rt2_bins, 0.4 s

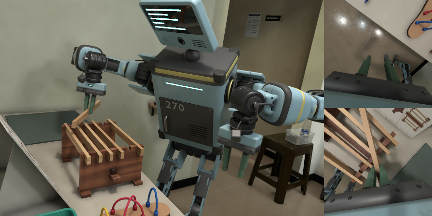R 387 -322 198, 15 -1 -99, 40 -92 7, 11. L 483 314 181, 0 -1 -100, -20 -98 1, 39. Base. Camera 1231 426 546, -87 -42 -27, -46 88 10

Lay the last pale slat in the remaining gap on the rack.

0 145 213 127 135 132 212 255 128 128 128 128 128 128 165 128 128 128
